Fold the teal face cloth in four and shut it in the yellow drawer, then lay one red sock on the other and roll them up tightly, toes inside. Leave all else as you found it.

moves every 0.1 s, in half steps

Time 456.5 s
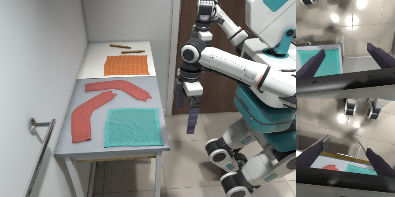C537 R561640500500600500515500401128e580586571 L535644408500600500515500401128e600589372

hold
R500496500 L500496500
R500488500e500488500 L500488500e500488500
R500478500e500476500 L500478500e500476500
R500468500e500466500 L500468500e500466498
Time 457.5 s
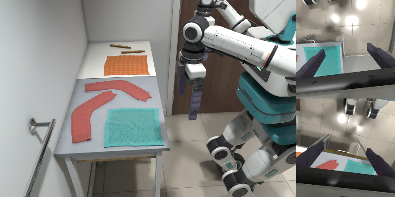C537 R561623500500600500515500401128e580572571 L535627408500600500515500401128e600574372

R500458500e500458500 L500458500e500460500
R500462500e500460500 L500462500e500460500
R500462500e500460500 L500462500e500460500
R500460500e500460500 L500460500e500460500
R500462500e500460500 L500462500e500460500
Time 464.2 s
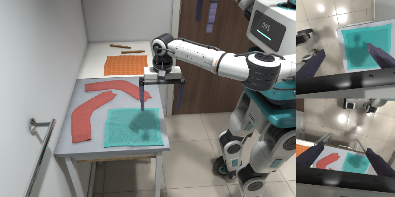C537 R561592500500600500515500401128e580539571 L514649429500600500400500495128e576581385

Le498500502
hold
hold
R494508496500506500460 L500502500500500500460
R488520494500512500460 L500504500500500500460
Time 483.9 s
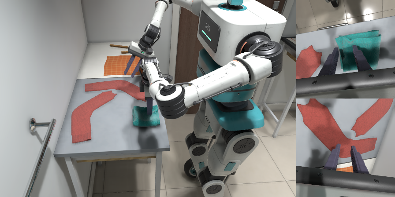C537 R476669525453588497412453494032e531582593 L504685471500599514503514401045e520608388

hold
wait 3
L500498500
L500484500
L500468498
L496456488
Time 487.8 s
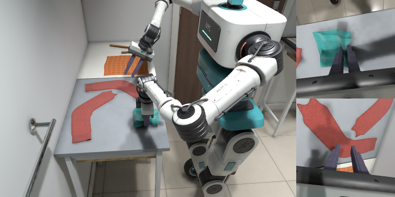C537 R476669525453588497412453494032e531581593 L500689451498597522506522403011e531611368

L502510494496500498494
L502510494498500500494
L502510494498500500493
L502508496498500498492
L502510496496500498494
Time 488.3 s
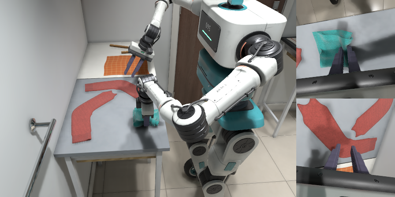C537 R476669525453588497412453494032e531581593 L500689451498598522506522403012e531611368

L502510496496500498494
L502510496498500498494
hold
hold
R498502492 L502498494e496490500
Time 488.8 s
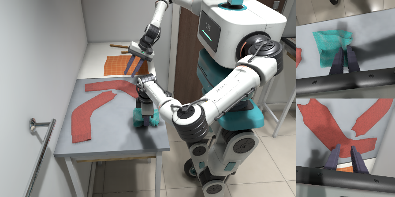C537 R476669525453588497412453494032e531581593 L500689451498598522506522403011e531611368

R499504482500498500500 L502486494
R499508468500496500500 L500466496
R499510456500494500500 L500444500
R500510450500494500500 L500430500
R500512446500494500500 L498428498
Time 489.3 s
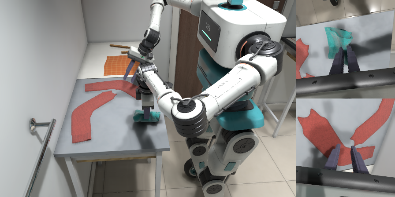C537 R476671514453588495412453490032e522582587 L501675450499598521506521402011e529605367

R498512442500494500500 L496436486500498500500
R498514440500494500500e454504446 L495446470500494500500
R498514436500494500500 L492456446500492500500
R500514432500492500500 L488468426500490498500e536472451
R500514430500492500500 L487474416500488498500
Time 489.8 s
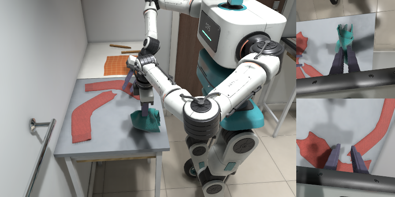C537 R475675496454588492413453484032e510584572 L498663437497598521513521403011e534597358

R498514432500492502500 L487478414500488500500
R498516436498492500500 L487480416500488500500
R500514440498494500500 L486480422500488500500
R499510456500496500500 L490486442498492500500
R499506472500496500500 L493492462498494500500
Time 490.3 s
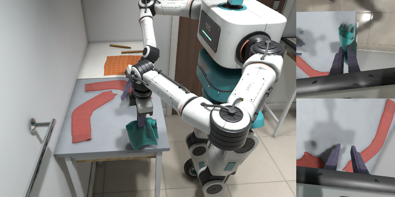C537 R475678481454588490414453480032e502589557 L495658417495598520522521405011e547593346

R500502486 L497496482
hold
hold
hold
hold
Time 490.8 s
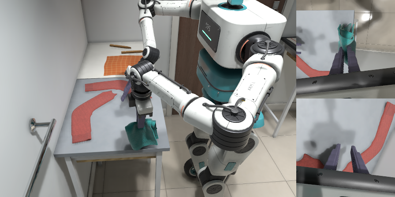C537 R475679480455588489414453479032e502589556 L495657415495598520523521405011e548593345

hold
hold
hold
B498500500
B489500500
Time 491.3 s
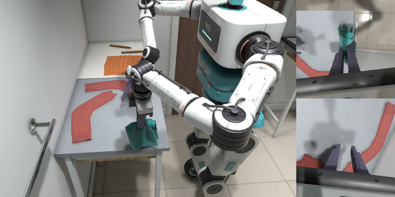C537 R476679480455588489414453479032e502589556 L495658416495598520523521405011e548593345

B477500500
B465500500
B455500500
B446500501
B441500501
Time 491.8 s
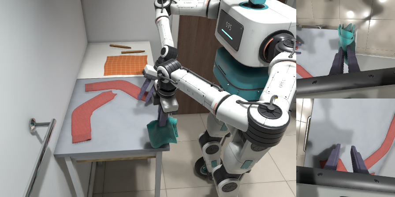C537 R499679483455588489414453479032e522589559 L519658418495598520523521405011e568593348

B438500500
B438500500
B440500501
R500502500 B446500501
B454500500
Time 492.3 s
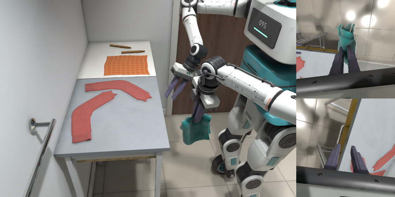C537 R531678487454588489414453479032e555589563 L551657423495598520523521405011e602593352

B463500500
B474500500
B486500500
B496500495
B499500481
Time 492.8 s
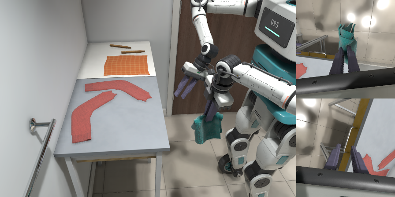C537 R541679490454588490414453480032e568589565 L560657425495598520522521405011e614593354

R498500502 B497500463
L502498504 B495500453
L502498504 B495500454
B496500466
B498500485
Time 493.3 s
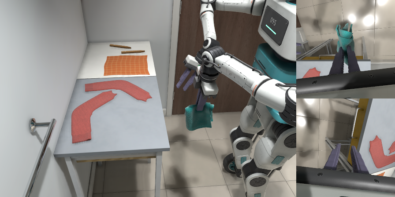C537 R546679508453588496412453493032e584589578 L555657441498598520508520402011e597593363

R500500498 L500500496
hold
hold
hold
hold
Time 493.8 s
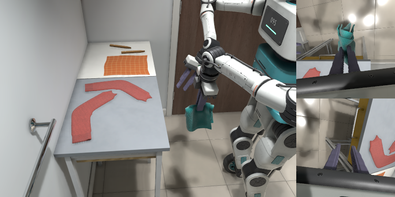C537 R546679507453588496412453493032e584589578 L555657440498598521508521403011e597593363

hold
hold
hold
hold
hold
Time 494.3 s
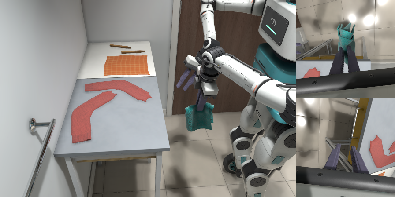C537 R546679507453588496412453492032e584589578 L555657440498598521508521403011e597593363

hold
hold
hold
hold
hold
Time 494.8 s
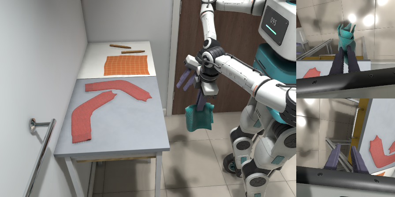C537 R546679507453588496412453492032e584589578 L555657440498598521508521403011e597593363

hold
hold
R490510494 L496504500
R477524483 L490508502
R459544471 L482512503
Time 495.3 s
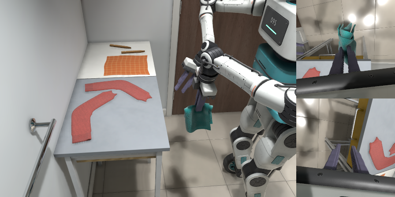C537 R542682505453588496412453493032e583591576 L554658441498598521508521403011e596593364

R445558462 L476516503500502500500
R439564460500502500500 L474518505
R443562460 L474518505
R457546469 L478514503
R471530479498500502500 L486508504
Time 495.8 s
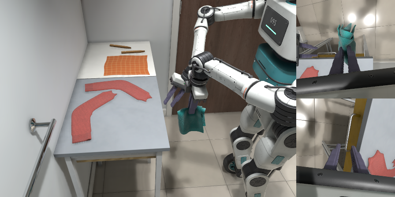C537 R528698495454589497412454493032e579601561 L547663442499598521507521402011e593595367

R484514489 L494504502
hold
hold
R500500500 L500498500500502500500
hold
hold
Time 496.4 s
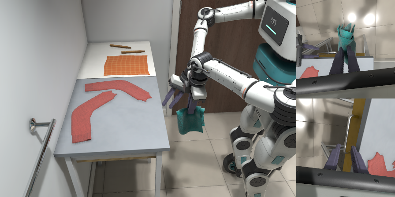C537 R527699494453588496412453494032e579603559 L547663442499598521507521402011e593596368

hold
R496508500
R492516500
R486528500
R480536497
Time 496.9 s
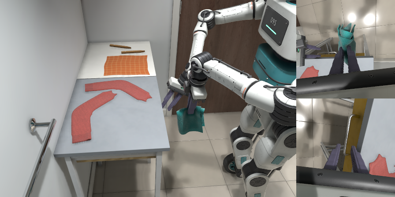C537 R524703494453588497412453494032e579605558 L547663442498598521507521402011e593596368

R480540497
R480538499
R482532499
R484526499
R482522501
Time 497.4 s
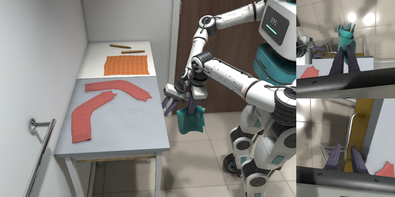C537 R520712494453588497412453494031e580611553 L547663442498598521507521402011e593596368

R486514502
R492504500e498496492
hold
hold
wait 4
R496498500500500500469
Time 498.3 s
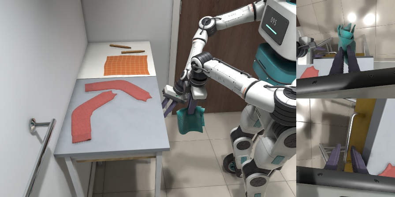C537 R520714494453588496412453494031e580612551 L547663442499598521507521402011e593596368

hold
R496496500
hold
hold
R502502500
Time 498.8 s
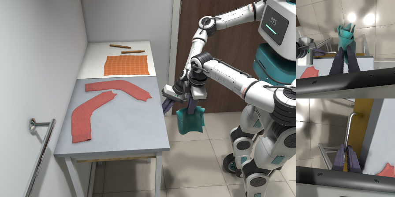C537 R519713494453588496412453494010e580611551 L547663442499598521507521402011e593596368

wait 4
R506502500
R512502500
R526502503
R544502503
R562502504
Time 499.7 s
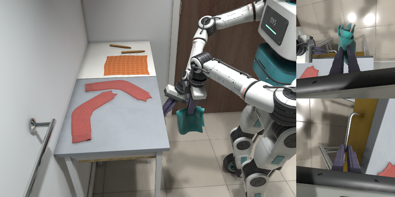C537 R522713494452588496413452493010e580611553 L547663442499598521507521402011e593596368

R576502506 L502500500
R588502507
R594502507
R598502507e507506522
R598502509
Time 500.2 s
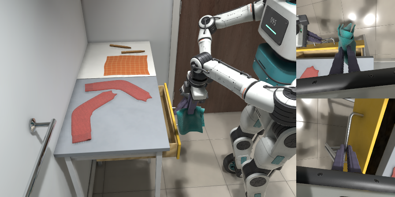C537 R544713496451587496413451494010e583613561 L547663442499598521507521402011e593596368

R598502509
R600502509
R600502509
R598502509
R588502509e510516502
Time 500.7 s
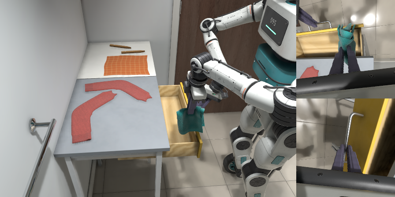C537 R568713497451587496413451494010e587619565 L547663442499598521507521402011e593596368

R574502508
R554502506
R540502505
R526502505
hold
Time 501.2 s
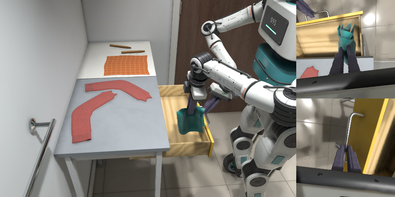C537 R579713498452587496413451493010e588622564 L547663442499598521507521402011e593596368

hold
hold
L499504516502500500500
L499512534506500500500
L496524560508500500500
L493532580512500502500
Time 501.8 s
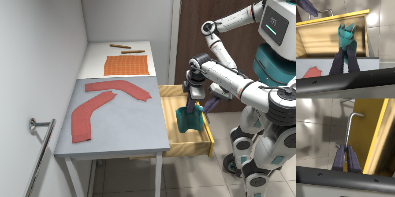C537 R579713498452588496413452493010e588622564 L546666449499597524507524403011e590598371

L495540590514500502500
L495546588514500502500e477530545
L496556576510500502500
L496568562506500502500
L497576546504500502500
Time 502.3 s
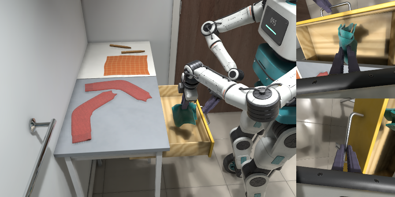C537 R579713498452588496413452493010e588622564 L545681471498594533507533406011e584608384

L499578530
L500576508
L500572488
L503564472e514520492
L503556462
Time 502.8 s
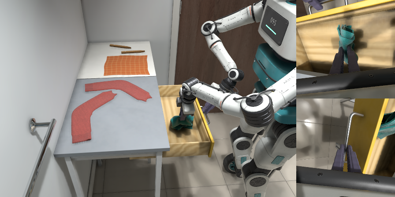C537 R579713498452588496413452493010e588622564 L545702472498594534506534406011e586617389

L503546458
L505542454
L503536454
L503530460
L503522470
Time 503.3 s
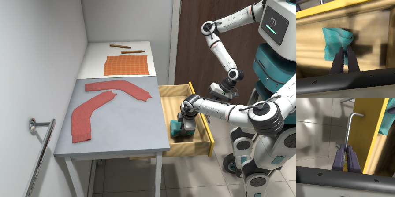C537 R579713498452588496413452493010e588622564 L546713460497594534507534406011e591621383

L501514480
L500506490
hold
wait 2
L500500500500500500533
hold
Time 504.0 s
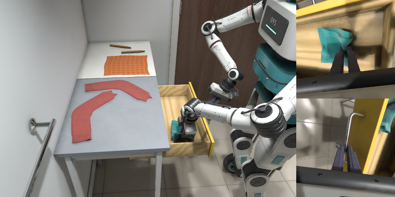C537 R579713498452588496413452493010e588622564 L546715457497594534507534406011e593621382

hold
hold
hold
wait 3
L500498500
L502494498
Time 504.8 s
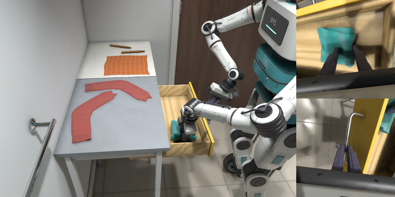C537 R579713498452588496413452493010e588622564 L546715457497594534507534406044e593621382

L500486496
L500468490
L500450486500502500500
L499432484496506500500
L499418484492508502500e491454478
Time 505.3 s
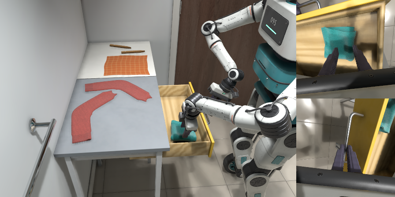C537 R579713498452588496413452493010e588622564 L546704454498594533505533406044e593616377

L497408484490512504500e487446482
L495402484488518504500e484446489
L494402488488518502500
L494410488488516502500
L496432492492512502500
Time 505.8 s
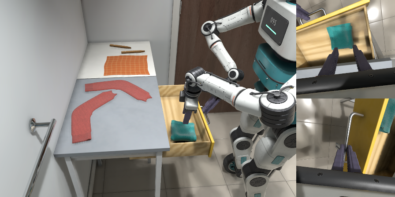C537 R579713498452588496413452493010e588622564 L545678450498597523490523403044e589602374

L498456494494508502500
L500480498
hold
L500500500
hold
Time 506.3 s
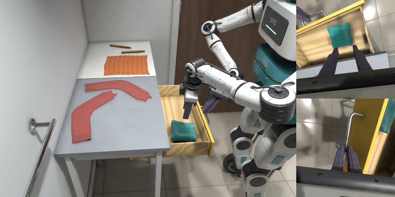C537 R579713498452588496413452493010e588622564 L544672449498598520486520403044e588600374

R508502502 L498500500500502500492
R496502502 L494498500500506502500
R480502501 L486496500502510506500
R448502498 L474494499502520512500
R412502495 L464494497502526514500
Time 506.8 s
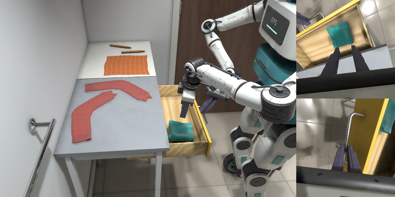C537 R573713498454589496411454493010e587620565 L541671449495597522474520406036e588599374

R394502495 L458492499501530516500
R392502495 L456492497501532518500
R394502495e483476483 L458490497501534518500
R394502495 L456490497501532518500e498492500
R392502495 L456492499501532518500e498492500
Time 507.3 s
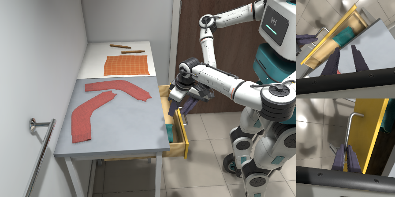C537 R547713496455589496411454493010e583613562 L529668448486595526444514419036e588598375

R392502495 L458492499503532518500
R398502495 L458490499503532518500
R406502495 L458490497501532518500
R422502496 L458492499501532518500
R438502496 L462492499501530516500
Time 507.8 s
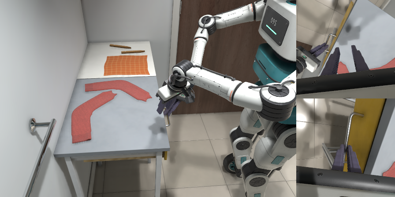C537 R525713494454589496411454493010e580611554 L518666448479592534420504440036e587599375

R454502497 L472494499502522512500
R466502499 L482498499500514508500
R474502499 L490500500
R478502499
R482502499
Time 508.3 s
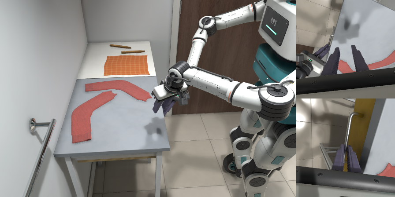C537 R520713494454589496412454493010e580611551 L514665448478591536415500448036e587599376

R484502499
R486502500
hold
R488502500
hold
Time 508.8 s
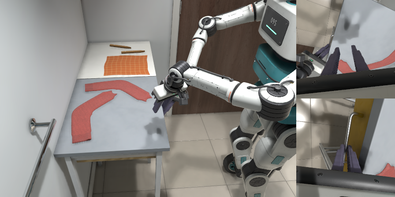C537 R519713494454589496412454493010e580611551 L514665448478591536415500448036e587599376

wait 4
L498502500
hold
hold
R500502500500500500500
L498502500
hold
hold
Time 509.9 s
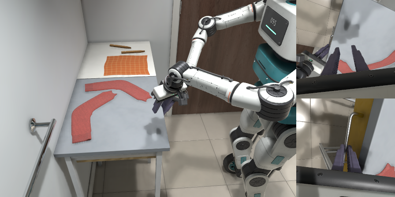C537 R519713494454589496412454493010e580611551 L514665448478591536415500448036e587599376

R500500500
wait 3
R500500500500500500522
R498500500
R494502500
R492502500500502502500
hold
hold
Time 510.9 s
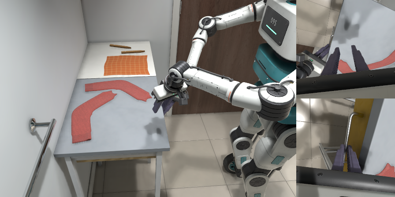C537 R519713494453588496412453493011e580612551 L514665448478591536415500448036e587599376

hold
hold
hold
R490494500
R492494500
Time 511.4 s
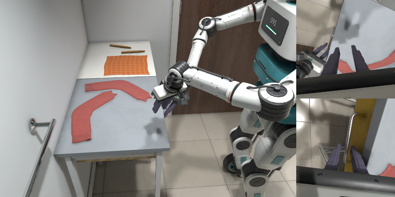C537 R519714494453588497412453494030e580612551 L514665448478591536415500448036e587599376

R496492500
R500488500
R508472500
R516456503
R526444497500502498500
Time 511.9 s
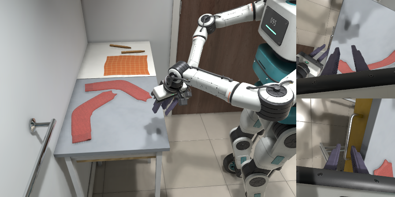C537 R522708494453588497412453494032e579609554 L514665448478591536415500448036e587599376

R538436491498506494500 L500502504
R553434480498512490500 L500502506
R559432472496518486500 L500502510
R565432462497522484500 L500502510
R567432460497524482500 L500502510
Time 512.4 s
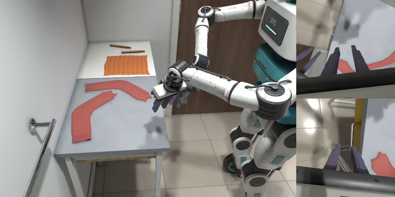C537 R538689487463593500408463509032e577600556 L514665450478591536415500448036e586599377

R567434456497526482500e489470470 L500502512
R569440456495526480500e491474470 L499502516
R573448456495526480500 L497502522
R575458454495526480500 L497504526
R578468452497528480500 L499506528
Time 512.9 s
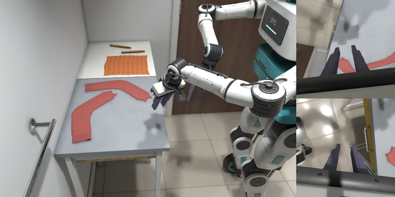C537 R558675474481598502408481534032e575595548 L514666456478591536415500448036e584600380

R580472453495528478500 L497506532
R577472454495528480500 L497504532
R571474456495526480500 L499504530
R559480462497520484500 L499504524
R541486475498514490500 L497504516
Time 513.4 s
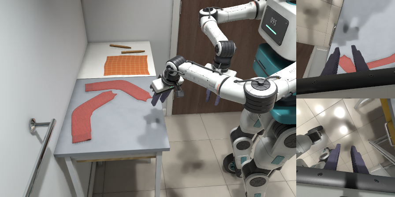C537 R577668463498600501417498555032e575596538 L513668463478591536415500448036e581601386

R522492487498508494500 L498502510
L500500504
hold
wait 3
L500498500
hold
